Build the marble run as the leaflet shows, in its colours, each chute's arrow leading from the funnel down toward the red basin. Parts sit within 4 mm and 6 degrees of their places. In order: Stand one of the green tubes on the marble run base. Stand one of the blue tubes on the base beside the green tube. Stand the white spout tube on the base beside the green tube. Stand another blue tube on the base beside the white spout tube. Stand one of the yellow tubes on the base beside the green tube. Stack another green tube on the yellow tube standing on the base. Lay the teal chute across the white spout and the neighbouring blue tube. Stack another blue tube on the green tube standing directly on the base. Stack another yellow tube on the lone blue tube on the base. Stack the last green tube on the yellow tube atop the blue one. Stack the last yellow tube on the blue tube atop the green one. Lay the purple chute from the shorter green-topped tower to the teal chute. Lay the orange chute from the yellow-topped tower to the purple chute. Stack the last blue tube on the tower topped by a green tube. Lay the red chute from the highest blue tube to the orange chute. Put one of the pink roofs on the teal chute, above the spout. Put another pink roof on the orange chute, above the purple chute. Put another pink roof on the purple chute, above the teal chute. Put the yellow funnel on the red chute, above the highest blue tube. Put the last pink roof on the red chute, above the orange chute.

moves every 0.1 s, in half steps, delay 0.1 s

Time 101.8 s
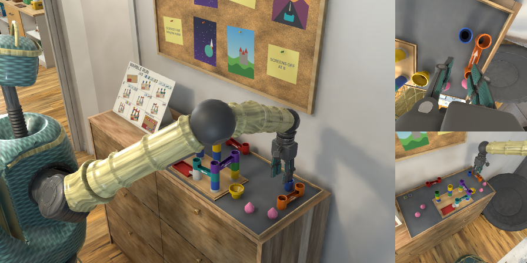C530 R576728560499600500568501426042e506624471

R528538487500500498500
R511524495
R500510498
hold
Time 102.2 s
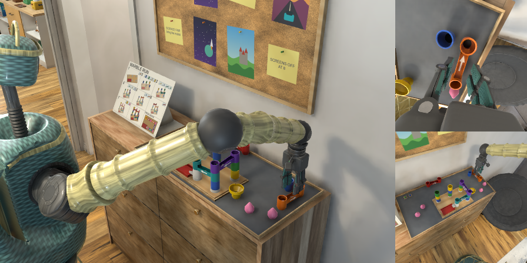C530 R582736557499600500568500427042e508628472

R496500500
hold
hold
hold
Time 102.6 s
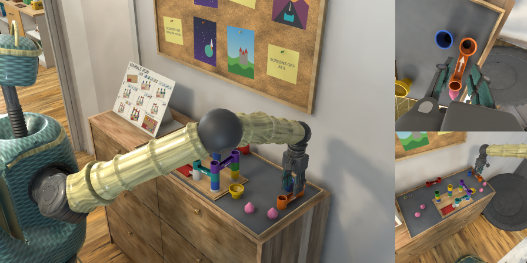C530 R582736557500600500568500427042e509628472

hold
hold
hold
R496498500
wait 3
R496510500
R496526498
R496544498
